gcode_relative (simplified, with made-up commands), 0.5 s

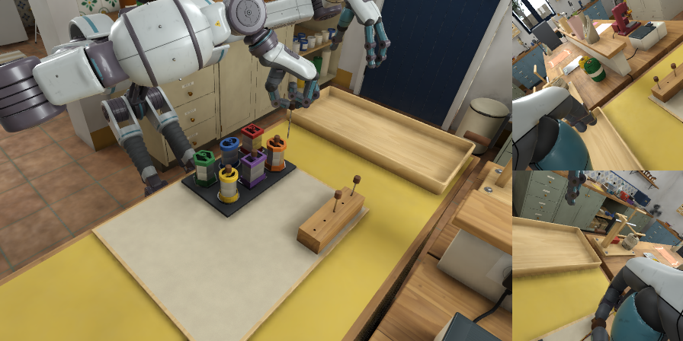R 721 38 234, 4 2 -100, 71 71 5, 1, tips 24 41 133, 27 71 135, 9 55 79. L 674 323 296, 0 0 -100, -100 4 0, 119, tips 21 14 152, 30 -130 154, 6 -130 154. Camera 1202 -523 651, -56 52 -64, 66 75 4

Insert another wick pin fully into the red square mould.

T1 G91 G1 X-102.9 Y-4.6 Z-5.3 A0.0 B0.1 C4.3 S0.0
T2 G91 G1 X0.0 Y-0.1 Z0.0
